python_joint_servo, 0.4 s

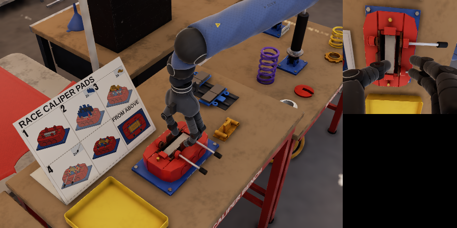R joints 119 9 -116 90 -69 29 -15, 791 71 138, -1 0 -100, -100 -8 1, 36, tips 0 -30 177, 15 28 178, -15 29 179. Torso joints 588. Base. Camera 220 689 1000, 52 -52 -68, -72 -69 -2
arm.servo_j([2.081, 0.161, -2.022, 1.571, -1.210, 0.508, -0.266])
arm.gripper.move(0.036)
arm.move_thumb(0.000, -0.030, 0.177)
arm.move_index(0.015, 0.028, 0.178)
arm.move_middle(-0.015, 0.029, 0.179)
torso.move(0.588)
base.move(0.000, 0.000, 0.000)

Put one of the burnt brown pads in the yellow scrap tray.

arm.servo_j([2.055, 0.164, -2.026, 1.578, -1.198, 0.481, -0.250])
arm.gripper.move(0.014)
arm.move_thumb(0.000, -0.020, 0.176)
arm.move_index(0.015, 0.020, 0.177)
arm.move_middle(-0.015, 0.020, 0.177)
